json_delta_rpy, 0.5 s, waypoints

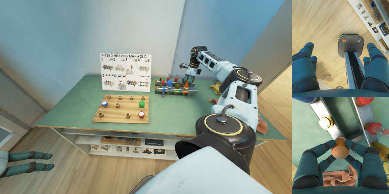R 356 -683 128, 0 0 -100, 24 -97 0, 17, tips 19 -17 129, 19 17 129, -19 16 129, -19 -16 129. L 368 185 207, 0 0 -100, 0 -100 0, 112, tips 19 66 131, 19 -66 131, -19 -66 131, -19 66 131. Base. Head -41 44. Camera 113 -53 554, 54 -48 -69, -66 -75 0

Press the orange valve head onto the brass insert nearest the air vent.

{"right": {"position": {"x": 0.6, "y": -0.7, "z": 3.0}, "rotation": {"roll": 0.3, "pitch": 0.3, "yaw": 0.1}, "grip": 0.02, "thumb": {"thumb_x": -0.8, "thumb_y": 20.4, "thumb_z": -9.4}, "index": {"index_x": 0.0, "index_y": -34.0, "index_z": -20.0}, "middle": {"middle_x": 0.0, "middle_y": -34.0, "middle_z": -21.0}, "ring": {"ring_x": 1.0, "ring_y": 33.7, "ring_z": -20.7}}, "left": {"position": {"x": 0.8, "y": -2.3, "z": 0.5}, "rotation": {"roll": 0.1, "pitch": 0.0, "yaw": 0.0}}, "base": {"forward": 0.2, "left": 0.0, "turn_left": 0.0}}
